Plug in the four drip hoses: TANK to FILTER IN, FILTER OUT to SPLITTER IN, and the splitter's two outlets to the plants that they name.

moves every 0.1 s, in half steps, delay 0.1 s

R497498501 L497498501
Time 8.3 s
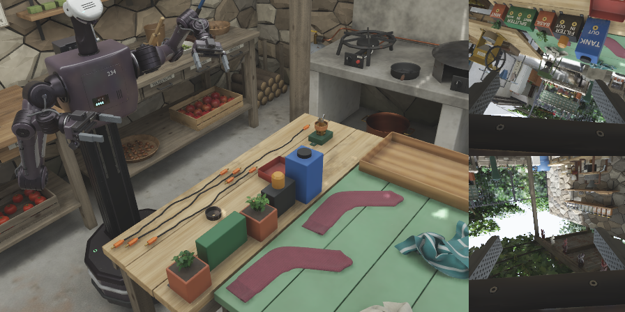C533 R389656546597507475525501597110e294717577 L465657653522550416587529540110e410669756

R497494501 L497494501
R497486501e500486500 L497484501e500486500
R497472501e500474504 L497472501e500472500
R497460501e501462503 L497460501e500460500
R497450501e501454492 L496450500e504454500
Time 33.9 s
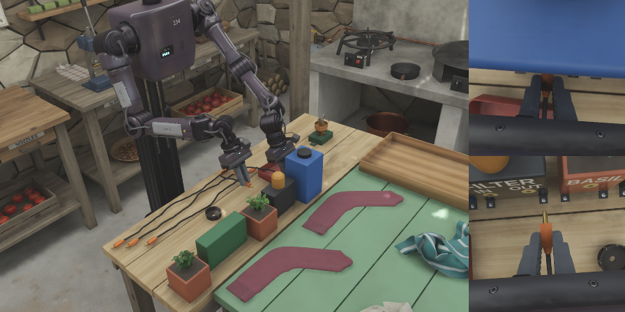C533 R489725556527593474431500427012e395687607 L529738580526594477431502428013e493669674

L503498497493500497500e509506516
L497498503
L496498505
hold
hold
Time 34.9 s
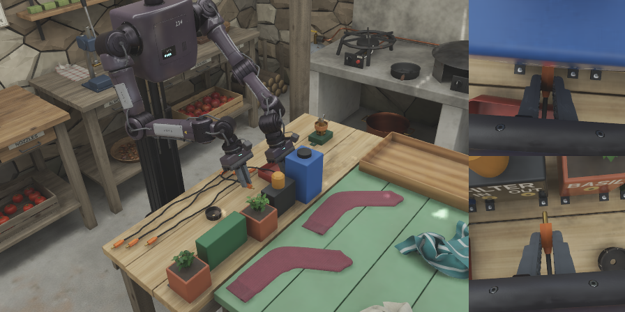C533 R490726555527593474431500427012e394687607 L529738580527593474431500428021e494671679

hold
L499498502
L497496501
L494484504
R500498504 L491470512
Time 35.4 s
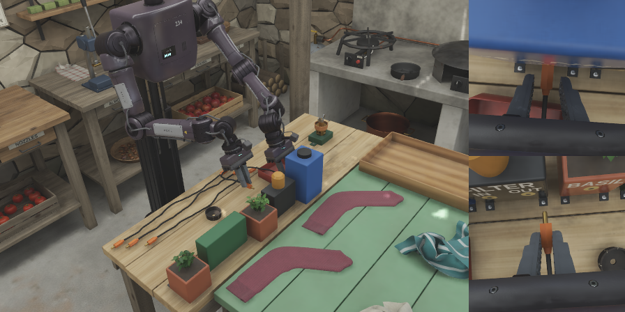C533 R490726555527593474431500427012e394687607 L528737580527593474431500428030e494672679

R503500508 L489456523500496500500
R508504512 L488448536500492500500
R520512521 L496450554500484500500
R529520529 L505456569500476500500
R536524534 L512464578500472500500
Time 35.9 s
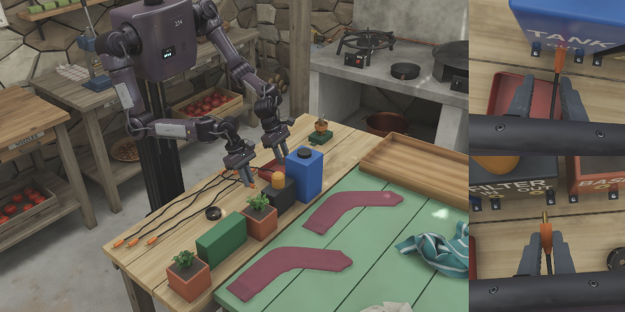C533 R493728558527593474431500427012e395687607 L527725590529593477438500422030e491677686

R539524537 L513466582500470500500
R538524539 L512468584500468500500
R535524537 L511470582500468500500
R529520531 L510474568502474501500
R521514523 L506480550502480501500
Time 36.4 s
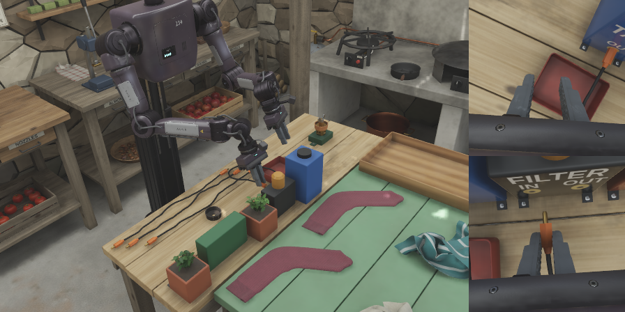C533 R504735568527593474431500427012e401685605 L531716611535593485462499408030e482685697

R512506513 L502490527
R503500503 L499496508501496498500
hold
hold
hold
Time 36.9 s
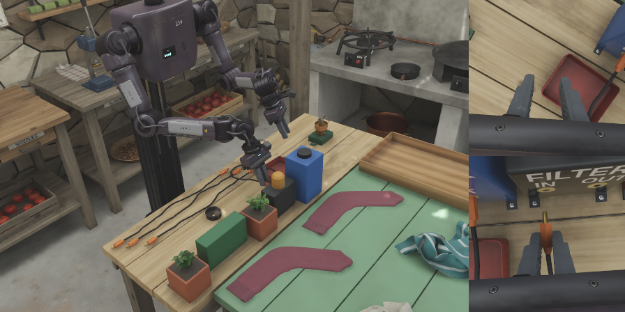C533 R506737570527593474431500427012e403684605 L531715616536593488469500405030e479687699

hold
hold
R496498500
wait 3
R506502491
R513506484
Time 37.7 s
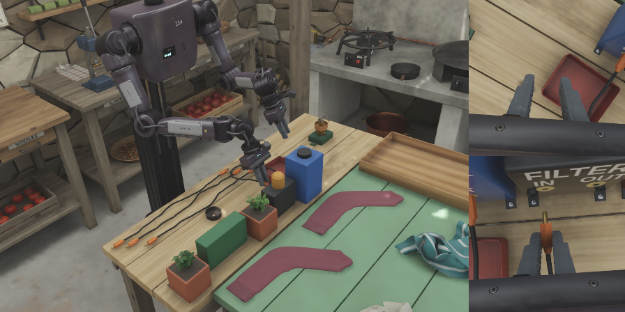C533 R506737570527593474431500427012e403684605 L531715616536593488468500405030e479687699

R516504482
R516500482
R515498484
R514498486
R513498488498502499500
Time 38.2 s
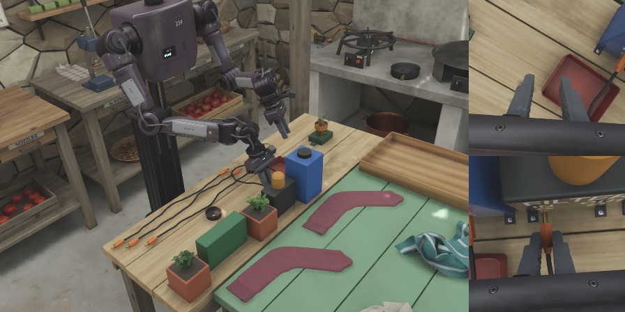C533 R510738565527593474431500427012e408681604 L531715616536593488468500405030e479687699

R515496484
R521496480499500497500
R524494477
R528492472496500494500
R528492472
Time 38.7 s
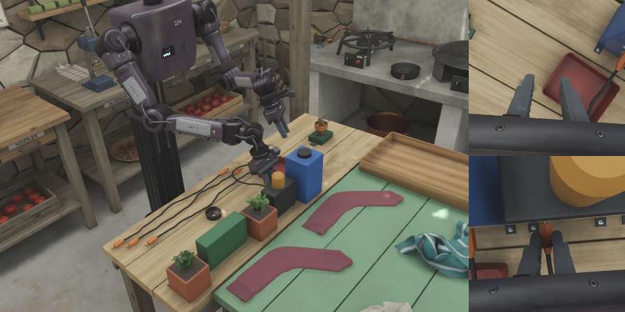C533 R513738562525593475431499428012e413678602 L531714617536592488468500405030e479687699

R528490472
R527490474
R518492481
R510496491495500491500
R501496498
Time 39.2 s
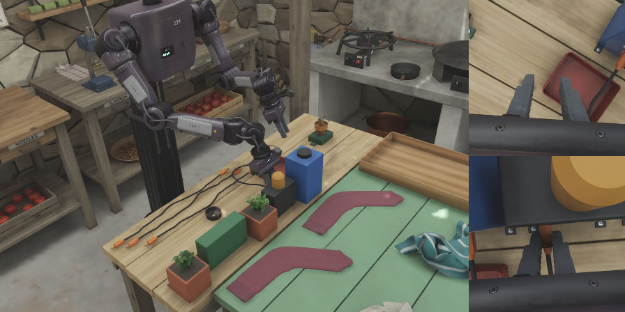C533 R513738562524594475431499427012e415677602 L531714617536592488468500405030e479687699

R496498505497500492500
R496498505
hold
hold
R496496505
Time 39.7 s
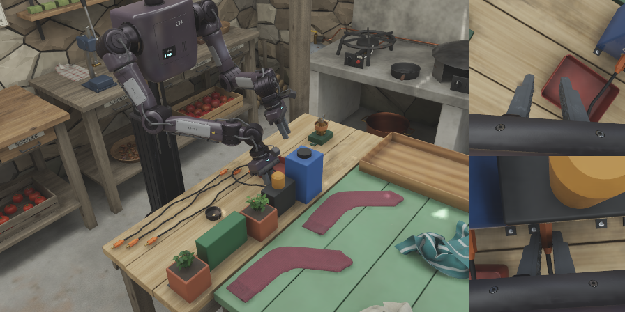C533 R513738562527593474431500428012e411680603 L532715616536593488468500405030e479687699

hold
R497498503
hold
hold
hold
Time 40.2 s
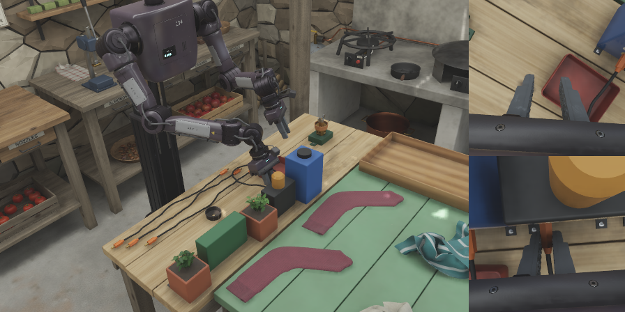C533 R513738562527593474431500428012e411680603 L531715616536593488469500405030e479687699

R497498503500500500517
hold
hold
hold
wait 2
R497496501
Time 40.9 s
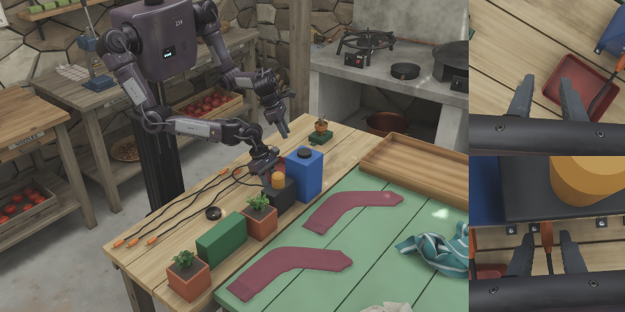C533 R513738563527593474431500427029e411680603 L531715616536593488468500405030e479687699

R491484505 L495500502498496499500
R485468511500502500500 L490502505497490501500
R473454519501514498500 L484504509496480500500
R461444523502528494500 L479506511491470501500
R453454520503540493500 L478508513491466501500
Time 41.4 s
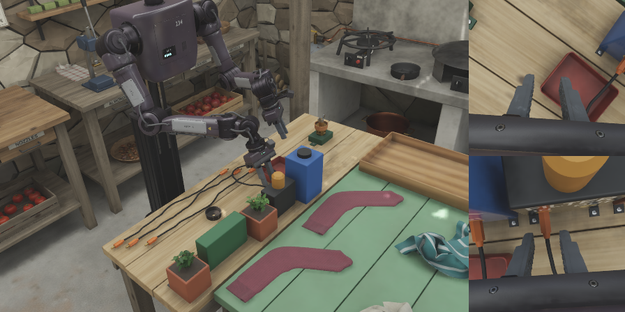C533 R509730566526592473426501433029e407682604 L529716617537592490480497402030e479687701

R452472518503550493500 L478510513491468501500
R453484516504556491500 L479510511491468501500
R454486514504558491500 L480510512492468499500
R450488517504558491500 L478508513492466499500
R449490521504556491500 L475508514492466499500
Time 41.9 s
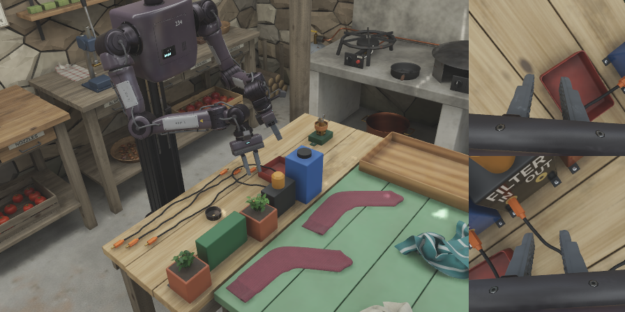C533 R496724570518592464403510477029e398685603 L524719621539592494511489401030e480687707

R446498524502556490500 L472510517490466498500
R441506529498556488500 L469510520491462496500
R438512531497556490500 L466510521491460496500
R440516543497556490500 L460510519489460496500
R440516549493556491500 L458510518492456493500
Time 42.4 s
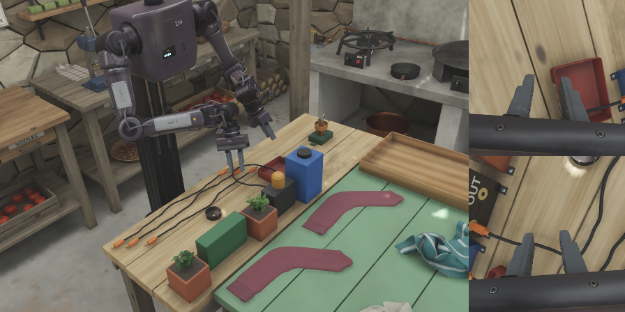C533 R480725576507591459407521530029e389683595 L516722626542591498542478412030e482687714

R441512552490556492500 L458512518497452492500
R453506548491548494500 L464512514500454494500
R465502535491536496500 L473512513505462493500
R481500516493520497500 L488506508507476494500
R494496510
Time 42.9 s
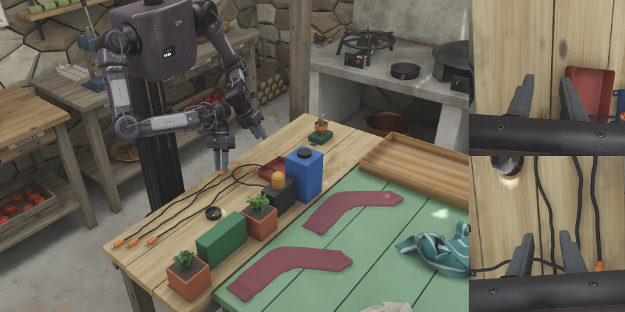C533 R466730585494589455431528566029e386678586 L507724630544590503566470432030e485685719

L499500502
hold
R505492509
B501496500
B501487500
B500477500
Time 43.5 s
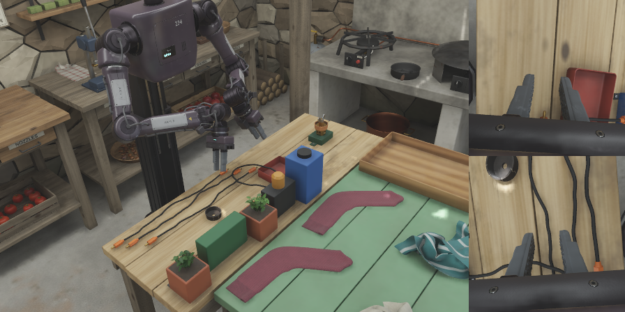C533 R465730585492589455432528568029e387678585 L507724631544590504568470433030e485685718

B500467500
B500458500
B500450500
B500445500
B500441500
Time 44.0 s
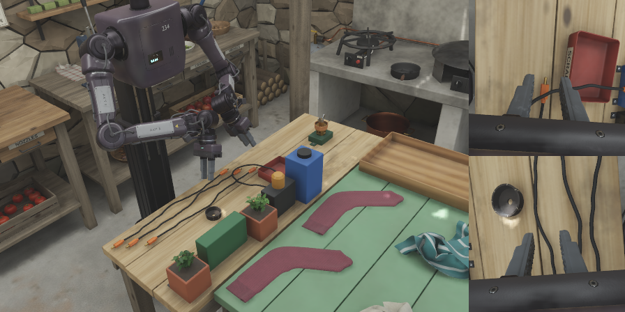C533 R452730570492589455432528568029e373678570 L494724616544590504568470433030e472685703

B500439500
B500438500
B500440500
B500442500
B500447500
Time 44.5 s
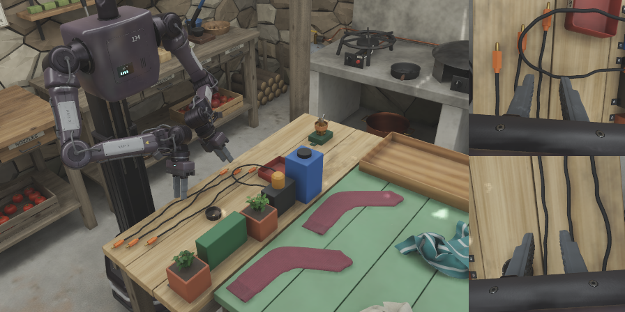C533 R429730545492589455432528568029e351678546 L471724591544590504568470433030e449685678

B500453500
B500461500
B500470500
B500480500
B500490500
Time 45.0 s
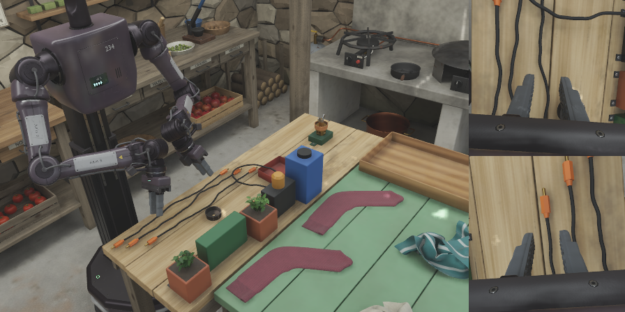C533 R412730527492589455432528568029e335678528 L454724572544589505568470433030e433685661

hold
R509492510
hold
hold
hold
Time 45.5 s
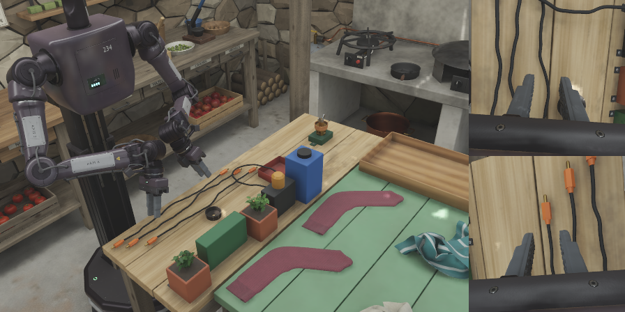C533 R411730526492589455432528568029e333678526 L454724572544590504568470433030e431685659

R501510492502492501500
R499528480505492504500
R497546469508494512500
R495558464515496517500
R493554469514496514500
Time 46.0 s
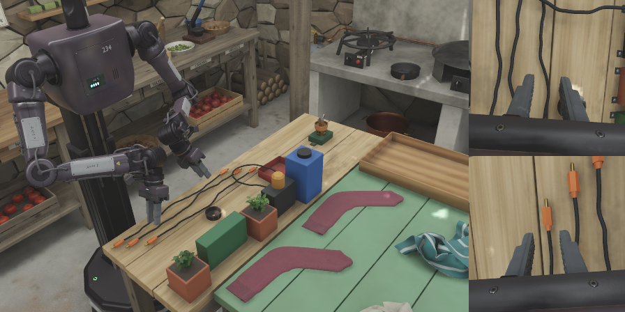C533 R411736522489590459429522567029e332681531 L453724571545589507568471433030e432685657

R493542480507498509500
R494528489503500503500
R496518494
R496508499
hold
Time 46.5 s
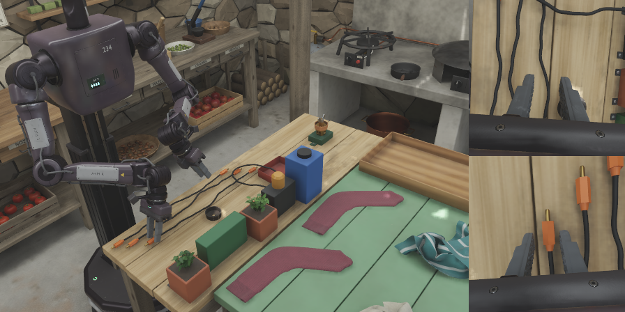C533 R410747516482592466427511567029e333685540 L453724571545589508568471433030e432685657

hold
R499498502500500500470
hold
hold
R498498499
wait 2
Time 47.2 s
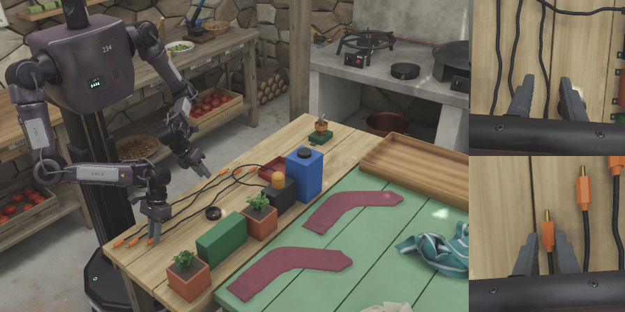C533 R410747516483592466427511567014e333685540 L453724571545589508568471433030e432685656

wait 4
R501500503
hold
hold
hold
R491496490
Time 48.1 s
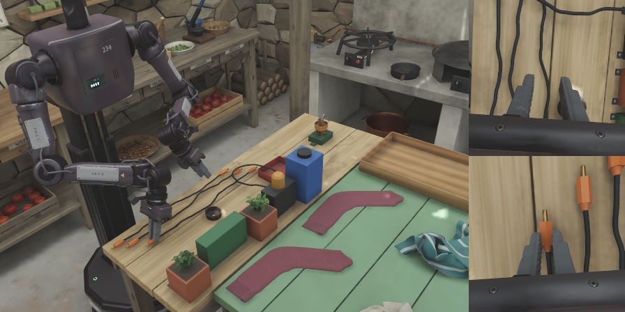C533 R410747516482592465427511567012e333685540 L453724571545589508568471433030e432685656

R478490479
R466486465
R459484458
R453486451
R450490448
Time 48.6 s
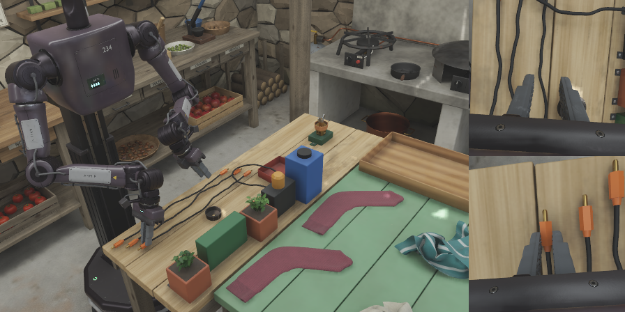C533 R403744509483592466427511567012e327685538 L453724571545589508568471433030e432685657

R448494445
R449494443
R447496443
R448496445
R456496455
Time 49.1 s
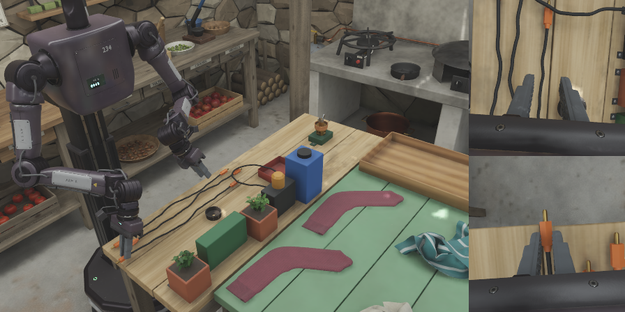C533 R389743493483592466427511567012e316685540 L453724571545589508568471433030e432685657

R468496466
R482498484 L499500502
hold
R499498502
hold
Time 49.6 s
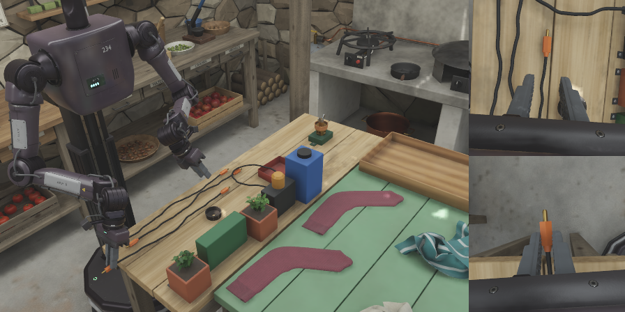C533 R382743486483592466427511567012e313686542 L453724571545589508568471433030e432685656

hold
hold
hold
R501498503
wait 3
L510514506
L525530512503500503500
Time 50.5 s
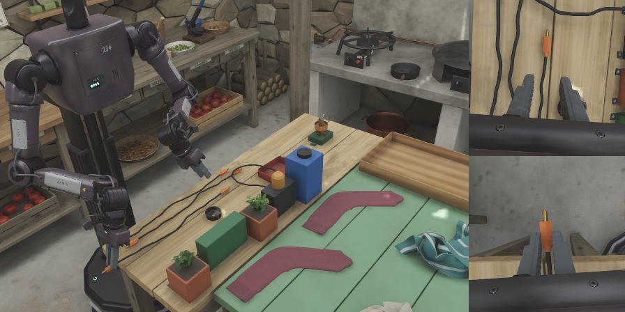C533 R382743486483592466427511567012e313686542 L453724571545589508568471433030e432685656

L538546519506498507500
L545558522507498509500
L542560519513500511500
L534556511514500514500
L522546509510500513500
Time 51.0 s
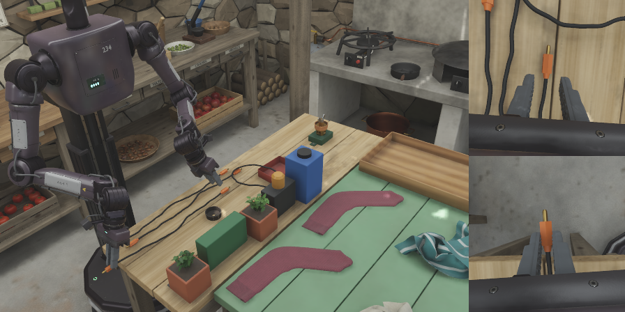C533 R382742486483592466427511567012e313686542 L463738575539591515571481432030e430686656

L514534508506500507500
L508524507
L506516507500500500500
hold
L501500503
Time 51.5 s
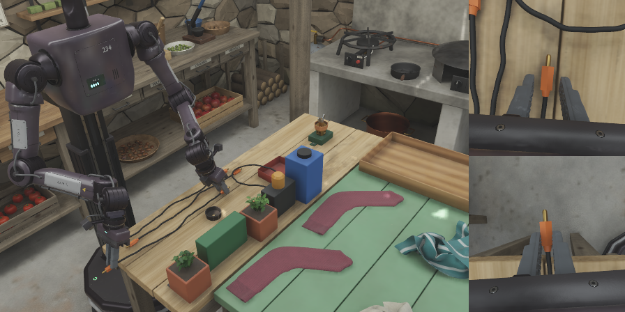C533 R382742486483592466427511567012e313686542 L467747577533592520572489431030e428687653

L500498500500500500470
hold
hold
hold
hold
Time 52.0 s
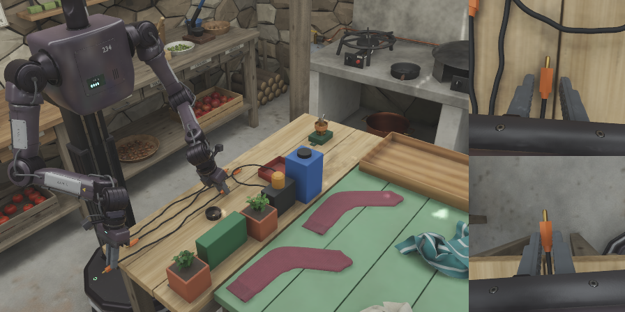C533 R382743486483592466427511567012e313686542 L468747576533592520572489431024e428687653

hold
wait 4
L500500504
hold
hold
hold
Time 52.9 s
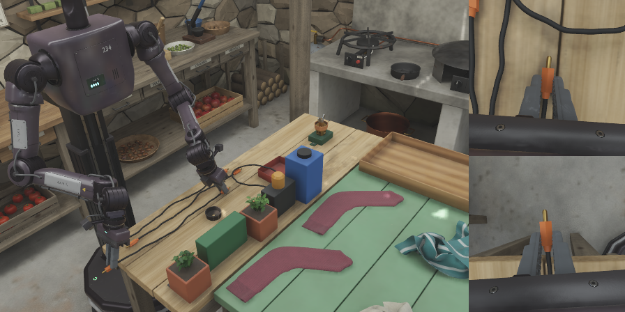C533 R382742486483592466427511567012e313686542 L468747577533592520572489431013e428687653

R501482509495500496500 L494482500499500497500
R504462517491498490500 L486464497495500496500
R511442526486496486500 L481444493494506493500
R520432531486492486500 L481430488494514493500
R534440528492480493500 L498434488500530496500
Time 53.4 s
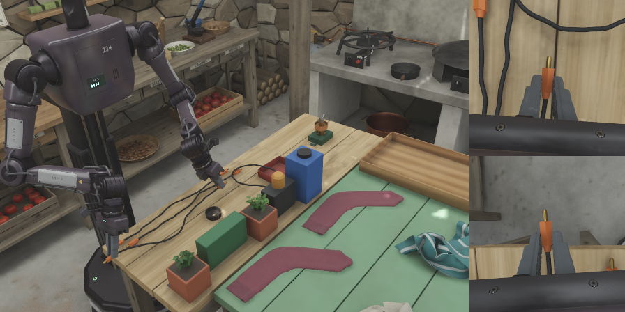C533 R384733490491590458427522564012e308684539 L465738575537591516569484429013e429686655

R549454524498468499500 L519448490506546500500
R557466520500462504500 L530458490509554504500
R555470518502462505500 L532462491509556504500
R552472516504464506500 L532464491510556502500
R551472518503464508500 L529464492510554502500
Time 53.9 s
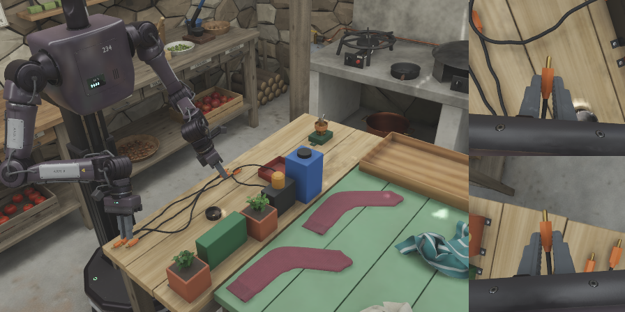C533 R398722495503590457410522538012e310682536 L471725572540591503530490405013e427687657

R553474519503462508500 L527466491510554502500
R557476518503460508500 L530468490510554502500e478508463
R566482524501456509500 L533476487508552501500
R576490530499450508500 L534488483506548502500
R585500536499446508500 L536498480504542501500
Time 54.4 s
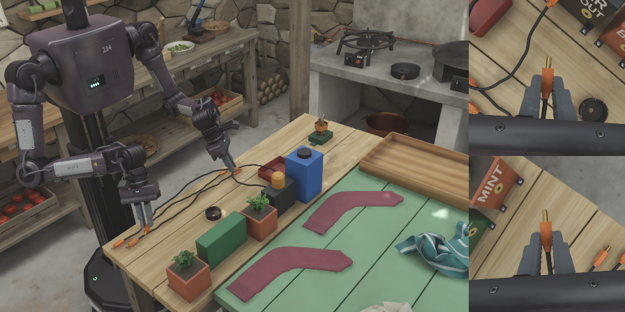C533 R415717500511592461401513501012e322685538 L480718569537592491480499402013e422689650

R588506539497446507500 L535504477503536499500
R589510542496446509500 L535508477501532498500
R589512542496444509500 L534512479498532499500
R586520538497446507500 L532520478500534500500
R579532535498450506500 L530532478500532500500
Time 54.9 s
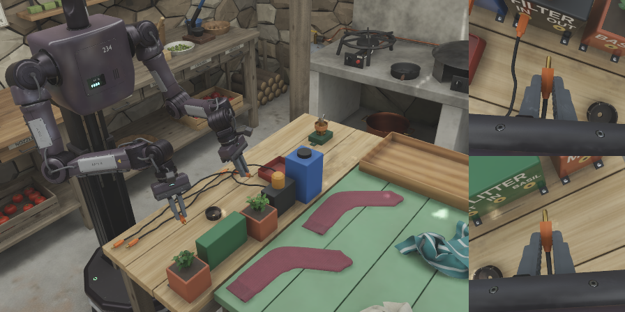C533 R440720511522592468413503450012e339686544 L490720562532593480448500415013e426687644

R560550523499462504500 L523550481500526500500
R538566513499474502500 L516564487498518499500
R520560504500484500500 L509558493498512499500
R510544502501492498500 L505544498500508500500
R502524501 L501522498500504500500
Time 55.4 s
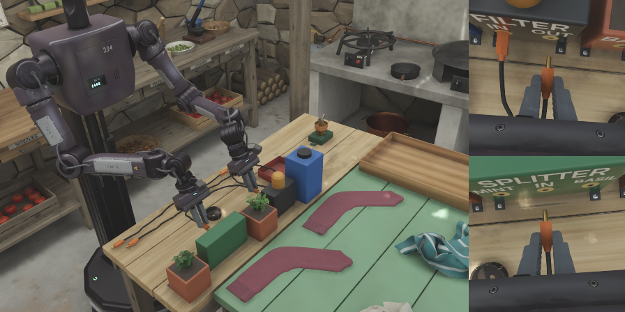C533 R453734515527593474431500428012e349685549 L496735558528593474432500427013e436683647

L498506499
R496500499500500500500 L497498501
hold
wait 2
L496496499
R496496499 L494496498
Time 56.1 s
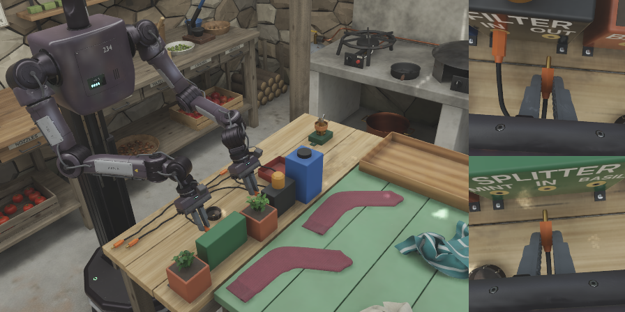C533 R454737515527593474431500427012e350685550 L496737558527593474431500427013e437682647

hold
L496498499500502500500
hold
hold
L506500496
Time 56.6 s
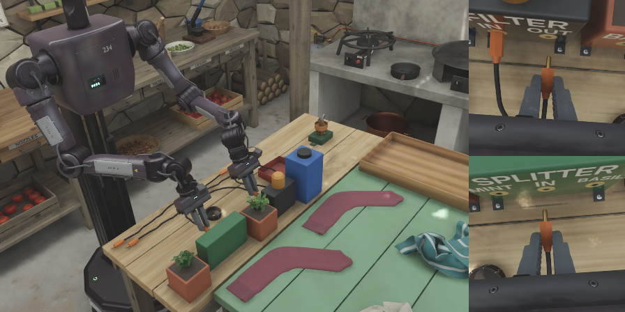C533 R453736515527593474431500427012e350685550 L495737557527593474431500428013e437682647

L514504491500498500500
L516504487
L514502486
L514498486
L512496485
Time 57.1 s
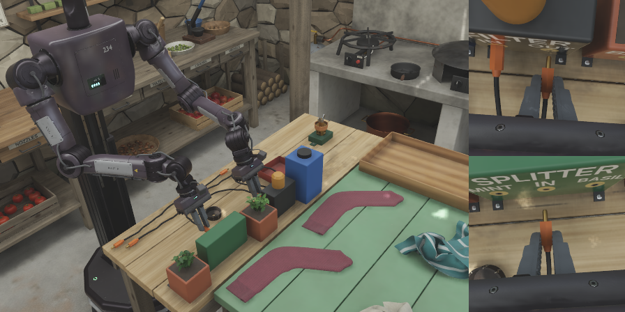C533 R453736515527593474431500427012e350685550 L499738555527593474431500427013e440680644

L510496485
L515496484
L521494478497500497500
L525492475
R501502498 L531492471
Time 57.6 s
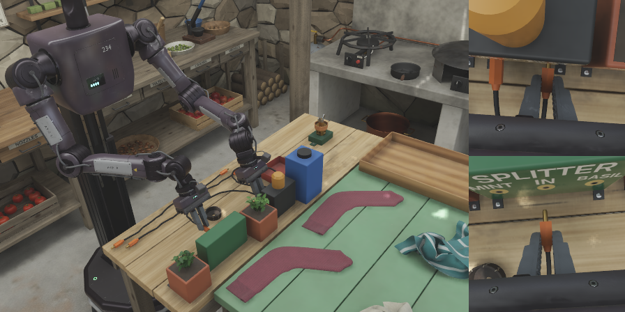C533 R453736515528593474431500427012e350685550 L502738552526593475431500428013e442678639

L534490468491498494500
L528490472
hold
L520492482
L510494491491498494500
